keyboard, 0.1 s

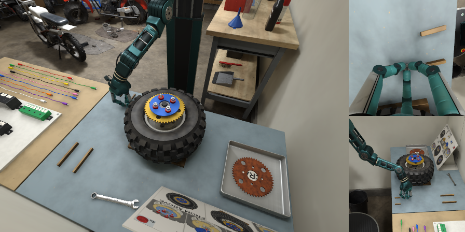R -249 600 582, 0 100 0, 91 0 42, 9, tips 0 -13 152, 11 6 152, -11 6 152. Base. Camera 615, 1 77 64, 100 -1 0

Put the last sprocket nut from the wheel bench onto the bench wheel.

> x9
